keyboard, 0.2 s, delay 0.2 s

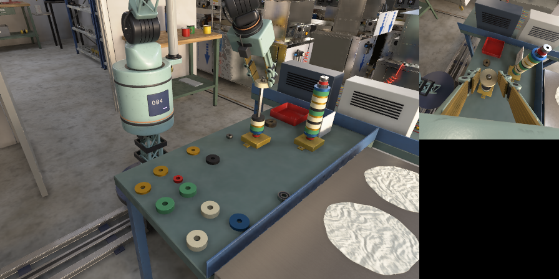R 204 330 989, 35 82 46, 79 0 -62, 54. Camera 609, 1 52 85, 100 -2 0

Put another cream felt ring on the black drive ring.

> f44 x10
